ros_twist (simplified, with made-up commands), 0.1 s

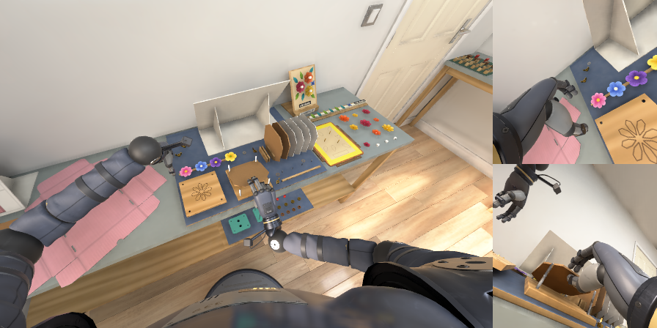R 470 -78 80, 95 20 -25, 24 8 97, 10, tips 15 34 124, 23 59 125, 6 59 125, -10 43 56, -22 42 51. L 557 213 142, 0 0 -100, -96 -26 0, 67, tips 15 -6 124, 24 -87 125, 6 -88 125, -10 -40 66, -21 -39 60. Base. Head -8 53. Camera 123 -10 680, 59 -8 -80, -13 -99 0

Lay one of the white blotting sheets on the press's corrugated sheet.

right_twist: {linear: {x: -0.013, y: 0.002, z: -0.053}, angular: {x: 0.00, y: 0.00, z: 0.00}}
right_gripper: {position: 0.010}
right_thumb: {thumb_x: 0.000, thumb_y: 0.000, thumb_z: 0.000}
right_index: {index_x: 0.000, index_y: 0.000, index_z: 0.000}
right_middle: {middle_x: 0.000, middle_y: 0.000, middle_z: 0.000}
right_ring: {ring_x: 0.000, ring_y: 0.000, ring_z: 0.000}
right_little: {little_x: 0.000, little_y: 0.000, little_z: 0.000}
left_twist: {linear: {x: 0.000, y: 0.000, z: 0.000}, angular: {x: 0.00, y: 0.00, z: 0.00}}
left_gripper: {position: 0.067}
left_thumb: {thumb_x: 0.000, thumb_y: 0.000, thumb_z: 0.000}
left_index: {index_x: 0.000, index_y: 0.000, index_z: 0.000}
left_middle: {middle_x: 0.000, middle_y: 0.000, middle_z: 0.000}
left_ring: {ring_x: 0.000, ring_y: 0.000, ring_z: 0.000}
left_little: {little_x: 0.000, little_y: 0.000, little_z: 0.000}
cmd_vel: {linear: {x: 0.000, y: 0.000}, angular: {z: 0.00}}
head: {pan: 0.00, tilt: 0.00}
